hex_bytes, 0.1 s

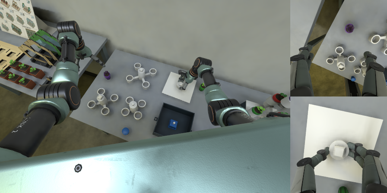R 254 764 479, -26 96 5, 17 0 99, 41, tips 0 -29 145, 12 29 146, -12 29 146. L -325 589 497, 0 100 0, 99 0 15, 126, tips 0 75 145, 12 -74 147, -12 -74 147. Base. Head -9 63. Camera 1500, 0 89 45, 100 0 0

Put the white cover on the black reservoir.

8187F679D800800800CB2800800800800800800800800800800800800800800800000800800800800800800800800800800800800800800
